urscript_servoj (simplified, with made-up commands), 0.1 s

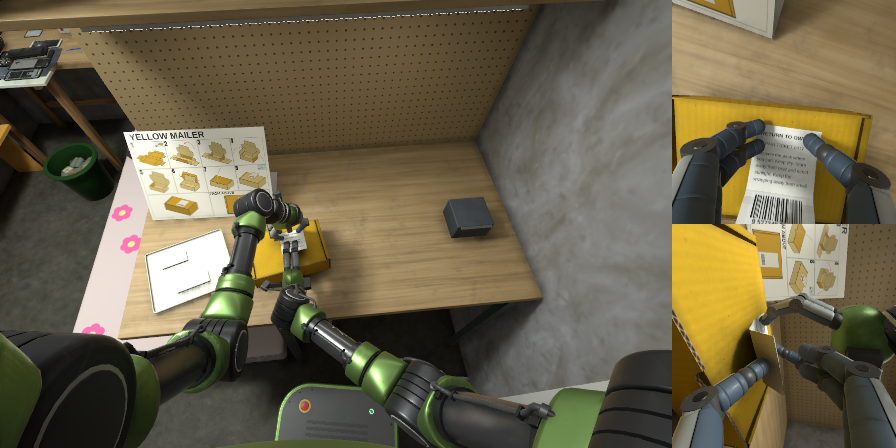R joints -56 10 63 -37 -51 63, 516 160 117, 97 18 -19, 18 6 98, 29, tips 0 -23 144, 12 23 147, -12 23 147. L joints 2 12 75 37 -68 97, 592 185 89, 16 7 -98, 36 -93 -1, 40, tips 0 29 146, 12 -28 147, -12 -28 147. Torso joints 784. Base. Camera 95 4 975, 52 4 -86, 7 -100 0
right: servoj([-0.9760, 0.1723, 1.1039, -0.6429, -0.8822, 1.0990])
right: rq_move(196)
right: set_thumb([0.000, -0.023, 0.144])
right: set_index([0.012, 0.023, 0.147])
right: set_middle([-0.012, 0.023, 0.147])
left: servoj([0.0329, 0.2066, 1.3025, 0.6466, -1.1812, 1.6899])
left: rq_move(174)
left: set_thumb([0.000, 0.029, 0.146])
left: set_index([0.012, -0.028, 0.147])
left: set_middle([-0.012, -0.028, 0.147])
set_torso([0.784])
set_base([0.000, 0.000, 0.0000])

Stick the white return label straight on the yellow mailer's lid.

right: servoj([-0.9834, 0.1638, 1.0827, -0.6850, -0.8608, 1.1489])
right: rq_move(157)
right: set_thumb([0.000, -0.043, 0.145])
right: set_middle([-0.012, 0.024, 0.146])
left: servoj([0.0384, 0.2067, 1.2871, 0.6620, -1.1716, 1.6734])
left: rq_move(171)
left: set_middle([-0.012, -0.030, 0.149])
set_torso([0.783])
set_base([0.000, 0.000, -0.0002])
